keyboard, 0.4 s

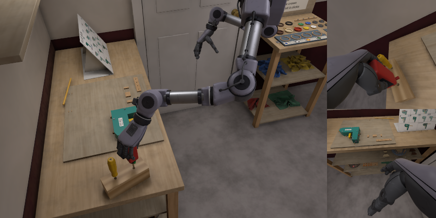R 221 796 1312, 26 82 -51, -91 39 16, 96, tips 15 -12 123, 26 105 124, 5 106 125, -16 106 122, -40 102 103. L -155 789 627, 0 100 0, 75 0 67, 35, tips 12 -24 124, 23 -73 125, 5 -75 126, -12 -65 121, -32 -66 109. Base. Camera 1846, -2 68 73, 100 4 0

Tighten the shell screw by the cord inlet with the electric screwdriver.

L> r49 x15
